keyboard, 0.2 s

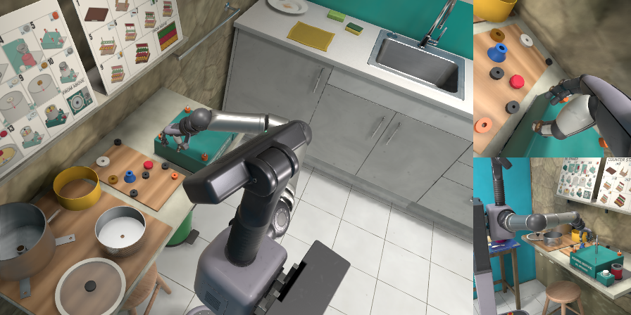R -84 904 840, 0 100 1, -88 0 48, 37, tips 13 14 105, 21 64 106, 5 64 105, -8 34 56. Base. Camera 1020, 12 74 67, 99 -16 0

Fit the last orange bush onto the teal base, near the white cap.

> d9 f33 s23 q1
